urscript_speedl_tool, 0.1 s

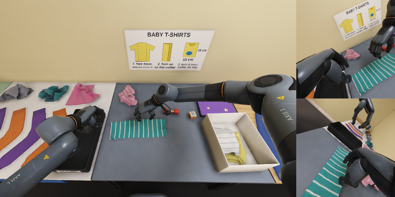R -16 614 391, 0 100 1, -100 0 -3, 45, tips 16 16 124, 26 78 124, 6 78 124, -15 78 121. L -227 527 324, 27 95 16, 0 17 -99, 25, tips 17 -26 124, 25 -67 125, 6 -67 125, -14 -67 121. Base. Head 0 49. Camera 739, 0 75 66, 100 0 0

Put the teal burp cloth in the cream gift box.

speedl(in_tool([-0.002, 0.017, 0.020, 0.00, 0.00, 0.00]), a=5) # right
rq_move(136) # right
set_thumb([0.000, 0.000, 0.000]) # right
set_index([0.000, 0.000, 0.000]) # right
set_middle([0.000, 0.000, 0.000]) # right
set_ring([0.000, 0.000, 0.000]) # right
speedl(in_tool([0.000, 0.000, 0.000, 0.00, 0.00, 0.00]), a=5) # left
rq_move(190) # left
set_thumb([0.000, 0.000, 0.000]) # left
set_index([0.000, 0.000, 0.000]) # left
set_middle([0.000, 0.000, 0.000]) # left
set_ring([0.000, 0.000, 0.000]) # left
set_base([0.000, 0.000, 0.00])
set_head([0.00, 0.00])
